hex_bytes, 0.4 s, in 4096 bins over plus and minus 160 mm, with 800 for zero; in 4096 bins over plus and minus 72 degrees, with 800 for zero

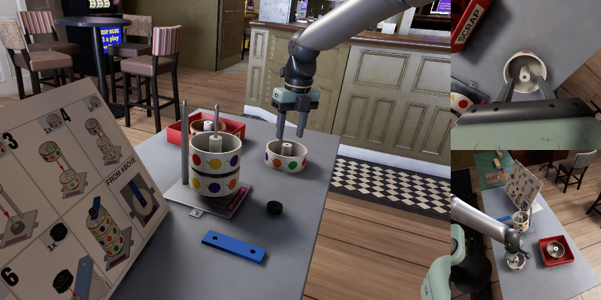R 189 321 761, -1 100 0, 95 1 32, 50. Camera 410, 2 45 89, 100 -5 0

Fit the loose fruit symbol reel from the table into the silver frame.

7EF7FC86E7F97FF80C8C7
